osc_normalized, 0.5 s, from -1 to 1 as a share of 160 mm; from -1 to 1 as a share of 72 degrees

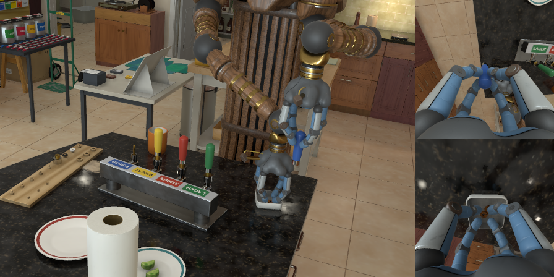R 643 305 31, 0 0 -100, -94 35 0, 27, tips 0 -24 178, 23 -1 178, 0 23 178, -22 0 178. L 864 418 360, 0 0 -100, 71 -71 0, 22, tips 0 21 178, 20 0 179, 0 -21 178, -21 0 178. Base. Camera 2074 653 860, -85 -36 -40, -42 90 8

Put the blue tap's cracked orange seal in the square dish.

[-0.001, 0.000, 0.338, -0.001, 0.000, 0.045, 0.68, 0.000, 0.000, 0.000, 0.002, 0.006, 0.006, 0.000, 0.000, 0.000, 0.000, 0.000, 0.000, 0.000, 0.000, 0.000, 0.000, 0.000, 0.000, 0.93, 0.000, 0.000, 0.000, 0.000, 0.000, 0.000, 0.000, 0.000, 0.000, 0.000, 0.000, 0.000, 0.000, 0.000, 0.000]
